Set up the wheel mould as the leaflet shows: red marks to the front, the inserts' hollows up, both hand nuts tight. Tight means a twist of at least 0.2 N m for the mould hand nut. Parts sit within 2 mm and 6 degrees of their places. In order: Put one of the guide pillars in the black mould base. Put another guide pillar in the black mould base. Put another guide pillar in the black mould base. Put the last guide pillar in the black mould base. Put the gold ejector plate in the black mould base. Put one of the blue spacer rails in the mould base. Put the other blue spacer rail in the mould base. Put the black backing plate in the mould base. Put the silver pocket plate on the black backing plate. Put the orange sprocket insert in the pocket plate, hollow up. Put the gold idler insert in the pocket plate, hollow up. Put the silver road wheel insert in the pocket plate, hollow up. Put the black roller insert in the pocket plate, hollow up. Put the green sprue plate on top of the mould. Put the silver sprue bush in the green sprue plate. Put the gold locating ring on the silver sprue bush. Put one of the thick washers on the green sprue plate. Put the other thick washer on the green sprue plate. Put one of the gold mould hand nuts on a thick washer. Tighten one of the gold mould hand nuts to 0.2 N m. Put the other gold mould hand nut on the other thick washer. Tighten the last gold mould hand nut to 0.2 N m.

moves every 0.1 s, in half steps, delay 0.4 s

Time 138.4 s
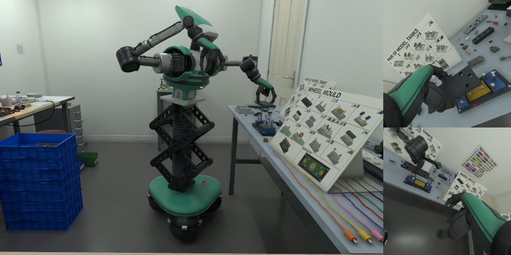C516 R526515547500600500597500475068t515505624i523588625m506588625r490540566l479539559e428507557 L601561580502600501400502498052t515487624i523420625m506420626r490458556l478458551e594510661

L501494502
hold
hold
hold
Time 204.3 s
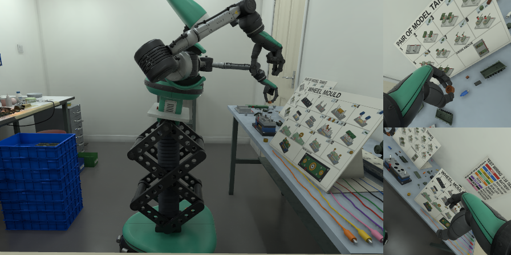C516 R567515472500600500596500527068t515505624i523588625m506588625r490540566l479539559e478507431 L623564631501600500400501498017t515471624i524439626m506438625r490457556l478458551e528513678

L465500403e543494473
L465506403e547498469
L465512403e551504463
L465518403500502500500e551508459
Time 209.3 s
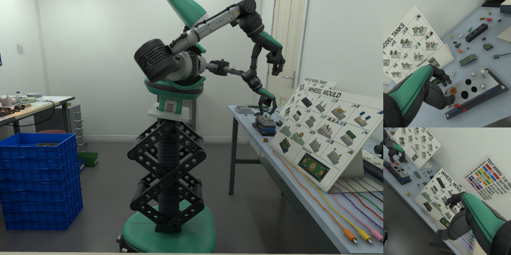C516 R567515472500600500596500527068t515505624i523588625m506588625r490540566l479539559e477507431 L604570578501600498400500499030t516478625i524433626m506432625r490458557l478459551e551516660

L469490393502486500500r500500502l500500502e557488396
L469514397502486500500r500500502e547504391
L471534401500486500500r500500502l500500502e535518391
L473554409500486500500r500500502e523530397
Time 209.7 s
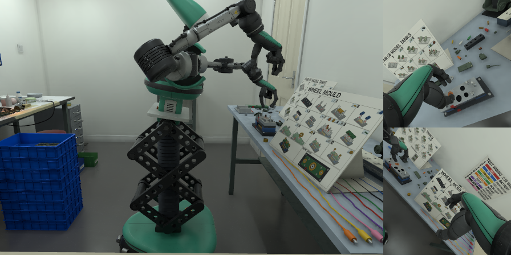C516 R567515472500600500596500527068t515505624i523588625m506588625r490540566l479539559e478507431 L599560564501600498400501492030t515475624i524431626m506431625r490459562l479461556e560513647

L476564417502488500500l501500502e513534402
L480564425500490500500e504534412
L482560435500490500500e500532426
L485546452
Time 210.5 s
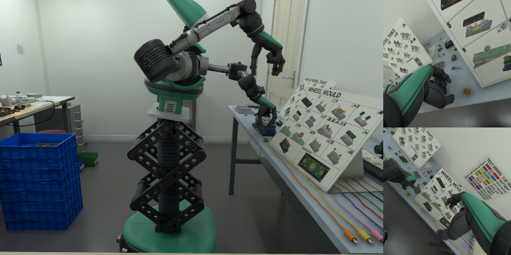C516 R567515472500600500596500527068t515505624i523588625m506588625r490540566l479539559e478507431 L589579529500600501403500474030t515475624i524431626m506431625r490459566l479461560e568523607

hold
L500500500
hold
hold
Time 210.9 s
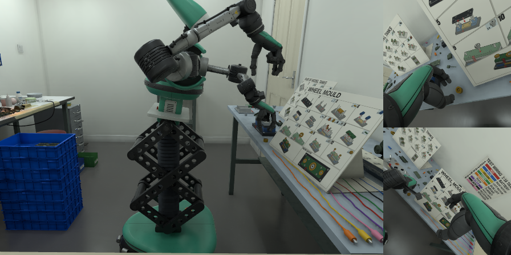C516 R567515472500600500596500527068t515505624i523588625m506588625r490540566l479539559e478507431 L588581527500600500404500473030t515475624i524431626m506431625r490459566l479461560e567524604

L502512494e496518496
L504526488e490538490
L504538488e486548490
L504540492e486546494
L502534496e488538498
L500526498e490530500
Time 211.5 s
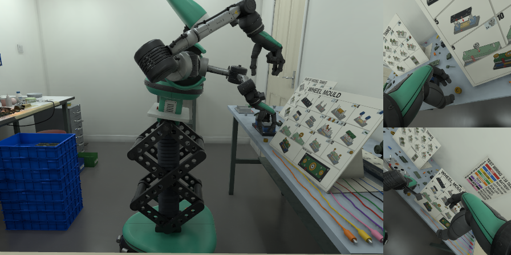C516 R567515472500600500596500527068t515505624i523588625m506588625r490540566l479539559e478507431 L588584525500600500404500473030t515475624i524431626m506431625r490459566l479461560e566528603

L500520500e490524500
L500516500e492520502
L500510500
L500508502500498500500
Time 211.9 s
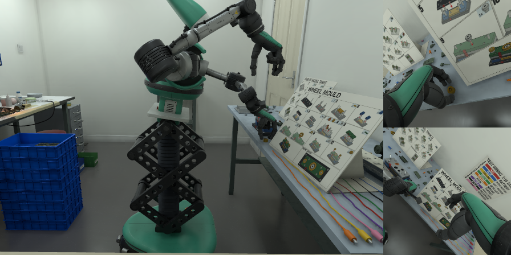C516 R567515472500600500596500527068t515505624i523588625m506588625r490540566l479539559e478507431 L589591524500600500404500473030t515475624i524431626m506431625r490459566l479461560e564536602

Lt501501500
hold
L500506502t502501500i500499499
L498500502
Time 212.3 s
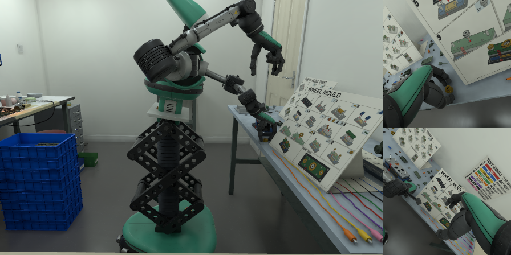C516 R567515472500600500596500527068t515505624i523588625m506588625r490540566l479539559e477507431 L589593524500600500404500473029t514475624i524431626m506431625r490459566l479461560e563538602

L498494502
L500492500
hold
Lt499500500i500500501
hold
Lt499498500i500501500m500503500
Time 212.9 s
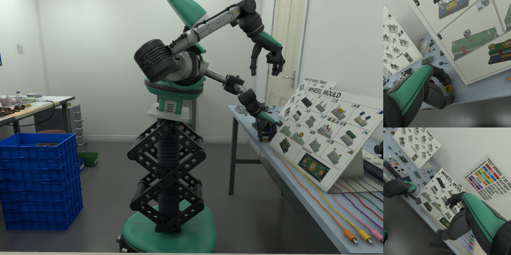C516 R567515472500600500596500527068t515505624i523588625m506588625r490540566l479539559e478507431 L589592524500600500404500473030t516476624i524430625m506431625r490459566l479461560e563538602

Lt500496500i500506500m500505500
Lt500496500
Lt500496500i500505500m500505500
Lt500496500i500506500m500505500
Li500506500m500505500
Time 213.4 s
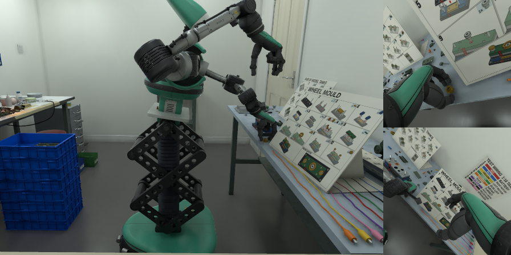C516 R567515472500600500596500527068t515505624i523588625m506588625r490540566l479539559e478507431 L589592524500600500404500473029t515475624i524431625m506432625r490459566l479461560e563538602

Lt500496500i500506500m500505500
Lt500501500i500506500m501500500
Lt500496499i499502499m500502499
Lt501491497i499503498m500503498r500500497l500500498
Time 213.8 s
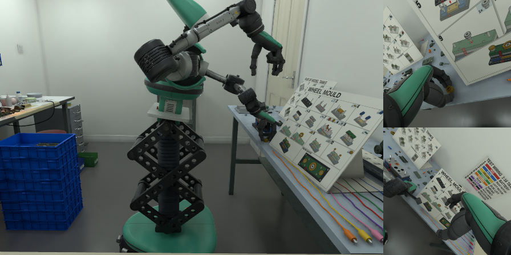C516 R567515472500600500596500527068t515505624i523588625m506588625r490540566l479539559e478507431 L589592524500600500404500473017t515471624i524438626m506438625r490459566l479461560e563538602

Lt501492498i499501499m500503499
Li499503499m500503499r500500497l501500497
Lr500500497l501500497
hold
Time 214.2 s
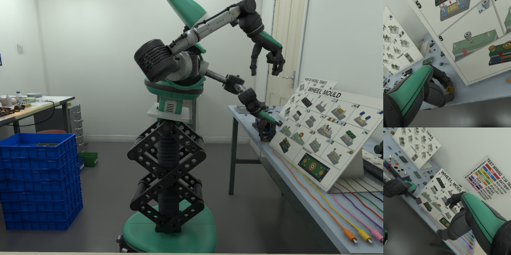C516 R567515472500600500596500527068t515505624i523588625m506588625r490540566l479539559e478507431 L589592524500600500404500473016t515471624i524441626m506440625r490459566l479461560e563538602

hold
L500480500r500499498l500499499
L498460502
L496444508500502500500
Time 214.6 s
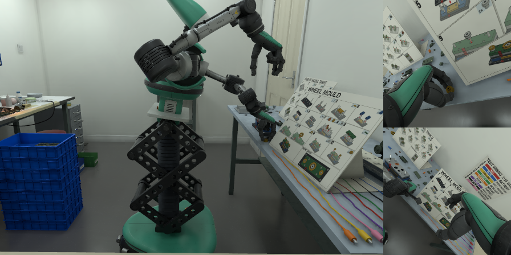C516 R567515472500600500596500527068t515505624i523588625m506588625r490540566l479539559e478507431 L589592524500600500404500473015t515470624i524440626m506440625r490459562l479461556e563538602

L489438520500504500500r500499499l500499499
L475448547500508500500e513476552
L462464575500510500500e514462582
L461478595500512500500t500492498m500504498r500500499l500499499e505466600
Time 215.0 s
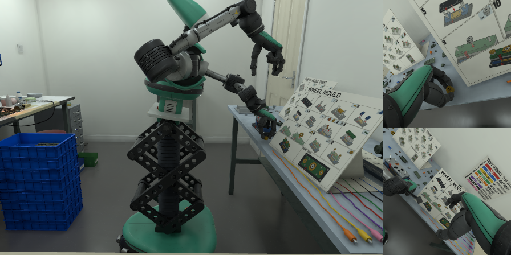C516 R567515472500600500596500527068t515505624i523588625m506588625r490540566l479539559e478507431 L589586524500600500404500473015t515470624i524440626m506440625r490459560l479460554e564536603

L469482601502514502500i499505498m500505498r500500498e491476608
L493484600502516502500t500491498r499499498l500499498e481480614
L519480597502516502500r499499498e471476615
L543478591502516502500e463474605
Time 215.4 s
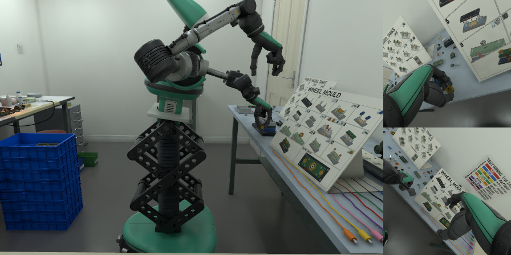C516 R567515472500600500596500527068t515505624i523588625m506588625r490540566l479539559e478507431 L583576536501600499402501479015t515470624i524440626m506440625r490458559l479459554e566529619

L562476582500514500500t501491498l500500499e459472591
L562486570500512500500e462488571
L554498558500510500500e467502551
L533514535
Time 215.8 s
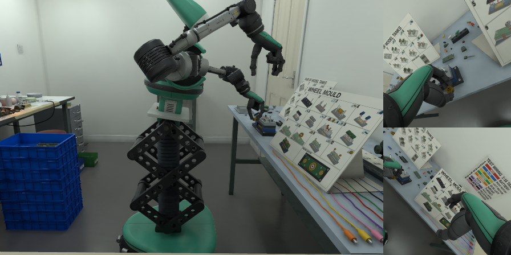C516 R567515472500600500596500527068t515505624i523588625m506588625r490540566l479539559e477507431 L584572557500600500400500490014t515470624i524441625m507440625r490457557l478458552e561524643

L514526512
L502522502
hold
hold
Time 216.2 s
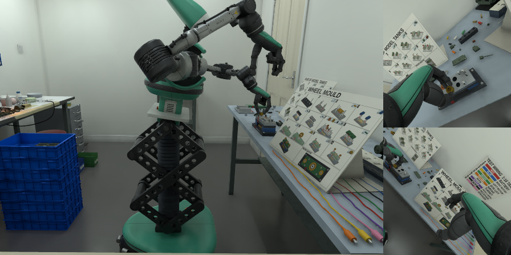C516 R567515472500600500596500527068t515505624i523588625m506588625r490540566l479539559e478507431 L597570571500600500400500499014t515470624i524441625m507440625r490457556l478458551e554524655

hold
hold
hold
hold
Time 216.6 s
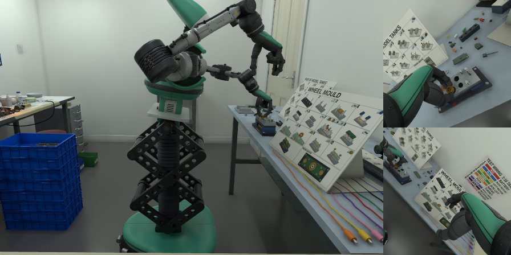C516 R567515472500600500596500527068t515505624i523588625m506588625r490540566l479539559e478507431 L597574572500600500400500499014t515470624i524441625m507440625r490457556l478458551e553525655

L502502498504500502500
L504506496506500502500
L502506496504500502500
L500506498
L500506500i500504499r500500499
L500506502
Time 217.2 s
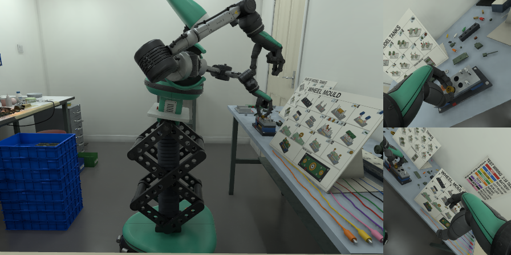C516 R567515472500600500596500527068t515505624i523588625m506588625r490540566l479539559e478507431 L598575571500600502400500499014t515470624i524441625m507440625r490457556l478458551e554525654

L500506500
L500506500
L500506500
hold
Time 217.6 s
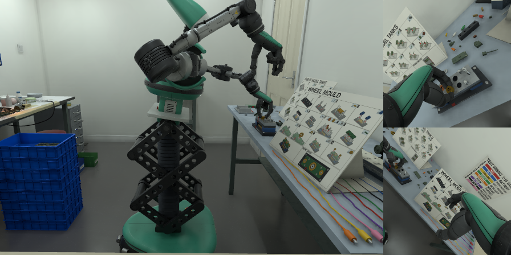C516 R567515472500600500596500527068t515505624i523588625m506588625r490540566l479539559e478507431 L598576571499600503400499499014t515470624i524441625m507440625r490457556l478458551e555525654

hold
hold
hold
hold
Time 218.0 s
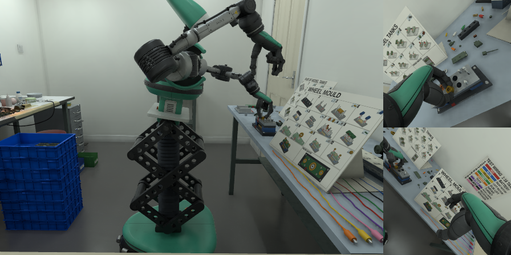C516 R567515472500600500596500527068t515505624i523588625m506588625r490540566l479539559e478507431 L598577571499600503400499499014t515470624i525442625m507440625r490457556l478458551e554526654

hold
L498496500
L498488498
L500490498
L500494500
hold
Lt502491498i499503499m499505498
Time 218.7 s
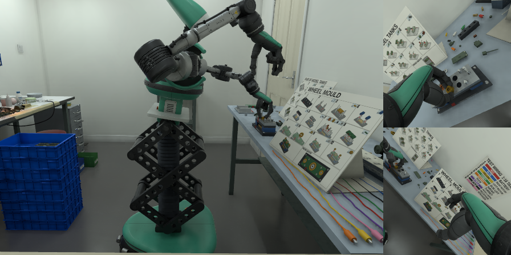C516 R567515472500600500596500527068t515505624i523588625m506588625r490540566l479539559e478507431 L597576571499600503400499499014t515469624i525441625m507440625r490457556l478458551e554525654

hold
hold
Lt500494499i499503500m500503499
Lr500500501l501500501
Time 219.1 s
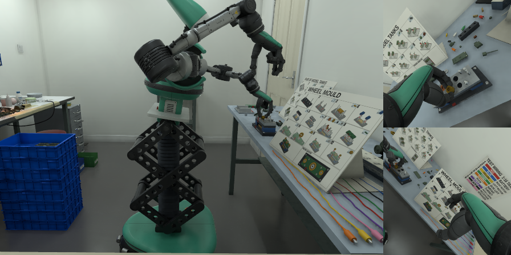C516 R567515472500600500596500527068t515505624i523588625m506588625r490540566l479539559e478507431 L598575571499600503400499499014t515470624i525441625m507440625r490457556l478458551e555525654

Li499503499r500500502l501501502
Lt499494498
L500500500502500500500
L500498500506500500500
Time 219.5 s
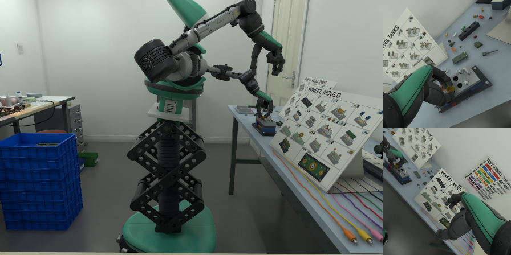C516 R567515472500600500596500527068t515505624i523588625m506588625r490540566l479539559e478507431 L598575571499600503400499499014t517469625i524440626m506440625r490457556l478458551e555525654

L500498498510500498500
L500500498510500498500
L500500500508500500500
L500498502
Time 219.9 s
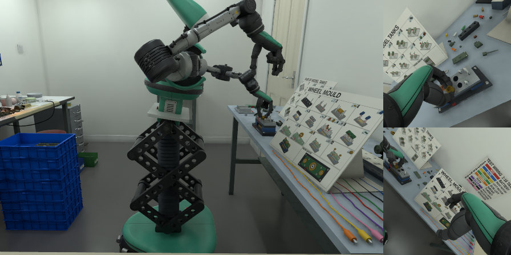C516 R567515472500600500596500527068t515505624i523588625m506588625r490540566l479539559e478507431 L598575571499600504400499499014t516469624i524440626m506440626r490457558l478459553e555525653

hold
hold
hold
hold
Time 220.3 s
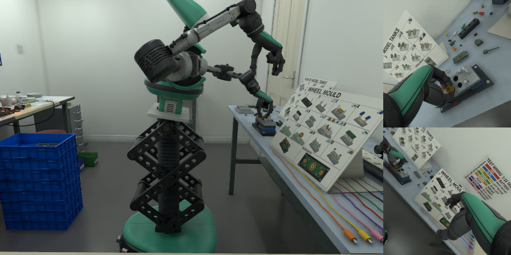C516 R567515472500600500596500527068t515505624i523588625m506588625r490540566l479539559e478507431 L598575571499599510400500499014t516469624i524440626m506440626r490457558l478459553e557525651

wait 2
L500502500502500498500
L500504498502500496500
L500504498
L498504500
L500504500
L500506500
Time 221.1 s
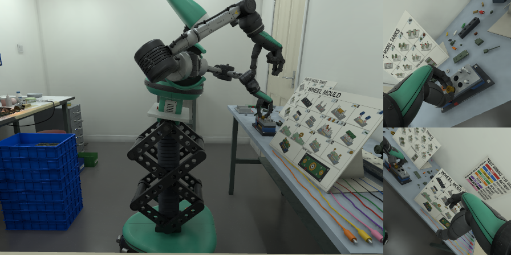C516 R567515472500600500596500527068t515505624i523588625m506588625r490540566l479539559e478507431 L598575571501599511400501499014t516469624i524440626m506440626r490457558l478459553e557525650

L500506500
L500506500t499493498
Lt499492498m500504498
Lt499491498i499503499r500500499
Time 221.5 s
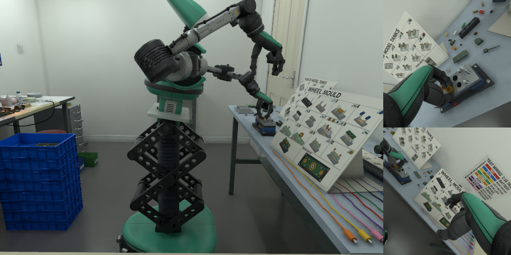C516 R567515472500600500596500527068t515505624i523588625m506588625r490540566l479539559e478507431 L598576571501599511400501499014t516470624i524441626m506440625r490457558l478459553e557525650

Ll500499499
Lr500500498
L498506502l500499499
Lr500499499
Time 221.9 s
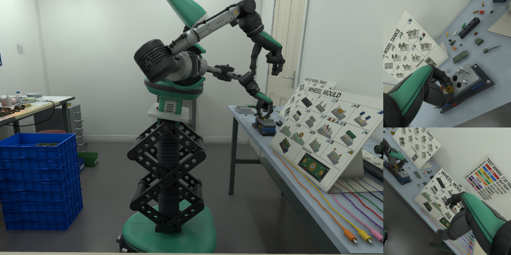C516 R567515472500600500596500527068t515505624i523588625m506588625r490540566l479539559e478507431 L598577571502599511400502499014t515470624i524441625m506440625r490457558l478459553e557526650

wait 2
Lt500495499i500502500m500502499
Lt500501500i500501500m500501500r500501500
Li500499500m500499500
Lt500501500i500498500m500498500
Lt500501500i500497500m500497500
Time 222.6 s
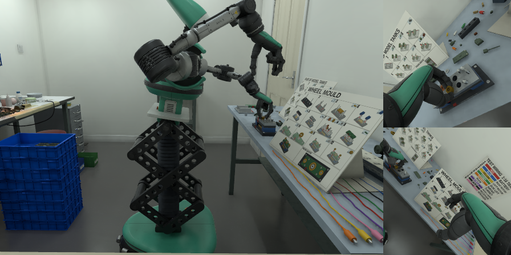C516 R567515472500600500596500527068t515505624i523588625m506588625r490540566l479539559e478507431 L598577571502599511400502499014t515470624i524441625m506440625r490457556l478458551e557526650

Lt500502500i500496500m500497500
Li500495501
L500506502t500500499i500495501
Lt500499500i500495501
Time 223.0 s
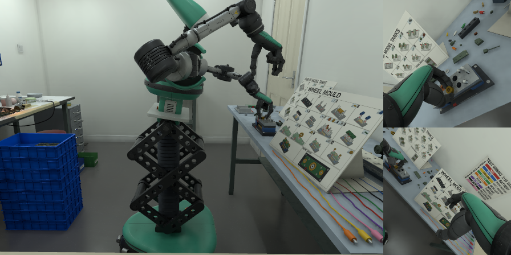C516 R567515472500600500596500527068t515505624i523588625m506588625r490540566l479539559e478507431 L598577571502599511400502499017t515472625i524441625m506438625r490458557l478458551e557526650

Li500494501
hold
Li501494502
Li501494502
Li501493502
hold
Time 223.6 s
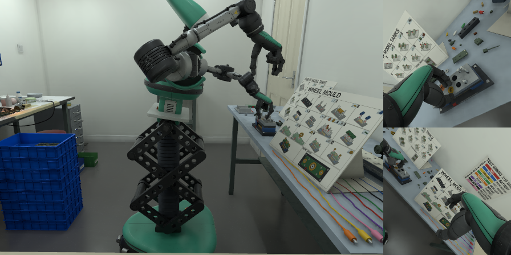C516 R567515472500600500596500527068t515505624i523588625m506588625r490540566l479539559e478507431 L598577571502599511400502499020t515472625i523438625m506436625r490458557l478458551e557526650

L500496500t500503500i501488502m500496500r500501502l500501501
L500478500t500502500i501487502r500500504l501503503
L500458500i501492501r500501504l500501503e504476500
L500444502i500502499r500503504l501501506e504468502
L497444520i499506499r500501505
L496452554498500500500r500500505l501501504
L496464584
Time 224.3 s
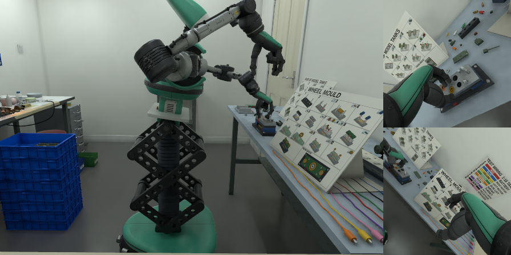C516 R567515472500600500596500527068t515505624i523588625m506588625r490540566l479539559e478507431 L598574571501599511400501499029t515474625i524427627m506433625r490458559l478460553e557523650

L495474600496500502500
L495482604
L495488604496500500500e410482572
L495494602e404480565
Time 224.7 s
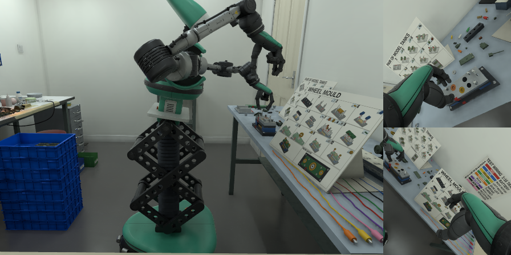C516 R567515472500600500596500527068t515505624i523588625m506588625r490540566l479539559e477507431 L597563579502599510400502499027t515474625i523432626m506432625r490460565l479461559e551519660

L495498602496500500500
L495506604
L493514604498500502500
L495522602496500502500
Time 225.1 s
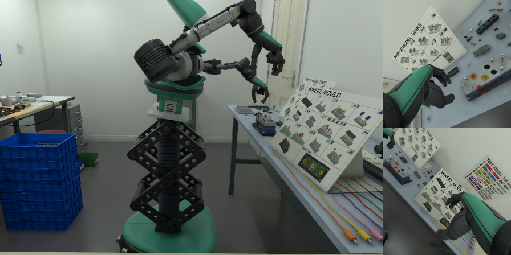C516 R567515472500600500596500527068t515505624i523588625m506588625r490540566l479539559e477507431 L597559601501600508400501499027t515474625i523432626m506432625r490459566l479461559e532515676

L495528600496500500500
L495536598
L495540596498500500500
L495544594496500500500
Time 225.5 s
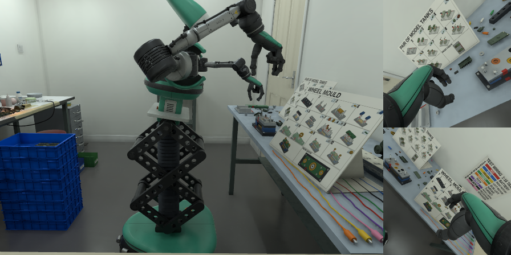C516 R567515472500600500596500527068t515505624i523588625m506588625r490540566l479539559e477507431 L596561623500600505400501499027t515474625i523432626m506432625r490459566l479461559e511513684

L495546594
L496544588498500500500
L496538578498500500500
L496530562498500500500
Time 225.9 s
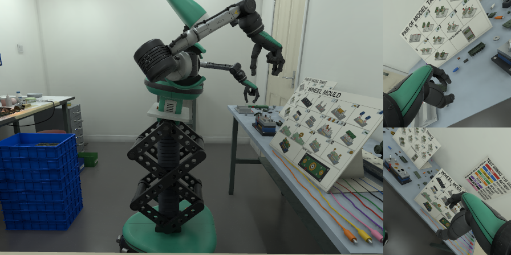C516 R567515472500600500596500527068t515505624i523588625m506588625r490540566l479539559e477507431 L595569643500600503400500499027t515474625i523432626m506432625r490459566l479461559e497510686

L497524546
L497514528
L500506512
L500500502
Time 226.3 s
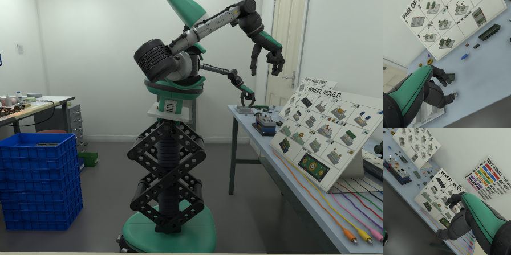C516 R567515472500600500596500527068t515505624i523588625m506588625r490540566l479539559e477507431 L595578661500600501400500499027t515474625i523432626m506432625r490459566l479461559e492509686

hold
hold
hold
hold
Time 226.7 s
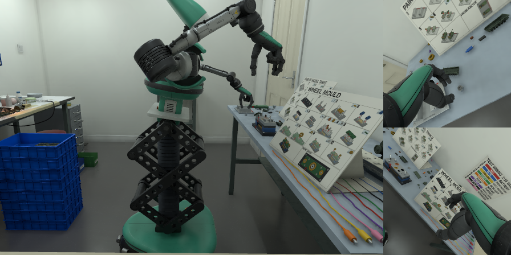C516 R567515472500600500596500527068t515505624i523588625m506588625r490540566l479539559e477507431 L595581666500600501400500499027t515474625i523432626m506432625r490459566l479461559e491509686

hold
L502512488
L505524478498498500500
L505534478
L504538482
L502536490
L500528496
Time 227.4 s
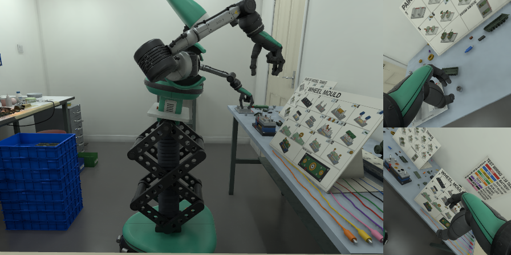C516 R567515472500600500596500527068t515505624i523588625m506588625r490540566l479539559e477507431 L595584664500600500400500499027t515474625i523432626m506432625r490459566l479461559e493509686

L500522500
L500518500
hold
hold
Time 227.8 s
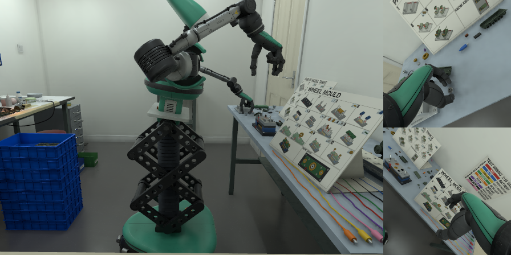C516 R567515472500600500596500527068t515505624i523588625m506588625r490540566l479539559e477507431 L595591661500600500400500498027t515474625i523432626m506432625r490459566l479461559e496511686

Lt501500500
hold
hold
L500498500
L500494500
